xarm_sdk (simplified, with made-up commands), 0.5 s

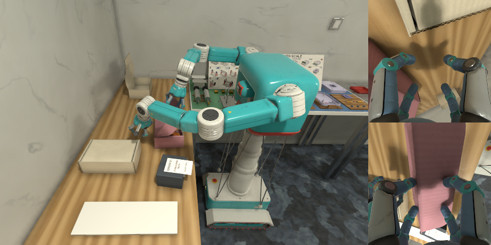R 499 59 191, 28 2 -96, -75 63 -20, 63, tips 0 -38 123, 38 0 123, 0 38 123, -38 0 123. L 666 127 95, 30 -39 -87, 83 56 3, 65, tips 0 39 123, 39 0 123, 0 -39 123, -39 0 123. Base. Camera 454 892 692, -1 -81 -59, -100 0 3
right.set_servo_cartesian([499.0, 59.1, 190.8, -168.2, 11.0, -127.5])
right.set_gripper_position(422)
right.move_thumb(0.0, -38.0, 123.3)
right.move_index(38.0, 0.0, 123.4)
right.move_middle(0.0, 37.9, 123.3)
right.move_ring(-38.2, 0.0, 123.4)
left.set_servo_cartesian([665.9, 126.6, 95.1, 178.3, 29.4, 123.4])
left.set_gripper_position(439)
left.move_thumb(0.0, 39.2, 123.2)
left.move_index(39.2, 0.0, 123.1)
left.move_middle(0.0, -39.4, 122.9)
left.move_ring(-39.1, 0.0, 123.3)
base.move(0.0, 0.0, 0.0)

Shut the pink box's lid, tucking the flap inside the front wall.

right.set_servo_cartesian([499.8, 58.7, 190.3, -168.0, 11.0, -127.6])
right.set_gripper_position(392)
right.move_thumb(0.0, -37.0, 122.3)
right.move_index(38.1, 0.0, 123.4)
right.move_middle(0.0, 34.8, 123.0)
right.move_ring(-37.2, 0.0, 122.4)
left.set_servo_cartesian([673.1, 110.3, 61.5, 178.1, 29.6, 123.0])
left.set_gripper_position(438)
left.move_thumb(0.0, 38.6, 123.2)
left.move_index(38.7, 0.0, 123.0)
left.move_middle(0.0, -39.0, 122.8)
left.move_ring(-38.6, 0.0, 123.3)
base.move(-0.1, 0.0, 0.0)
